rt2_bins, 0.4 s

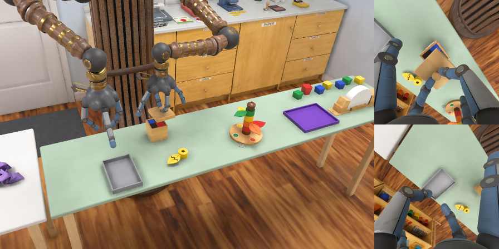R 747 -331 267, 0 0 -100, 1 100 0, 38, tips 0 -29 178, 143 0 160, 0 29 179, -146 0 158. L 593 -30 179, 0 0 -100, -100 -8 0, 20, tips 0 20 178, 117 0 177, 0 -19 178, -116 0 176. Base. Camera 1811 -499 1080, -71 35 -61, 42 91 4

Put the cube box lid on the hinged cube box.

0 128 128 128 128 128 128 205 128 128 128 128 128 128 128 128 128 128 128 128 121 114 104 128 128 112 248 128 128 128 128 128 128 128 128 128 128 128 128 128 128 128
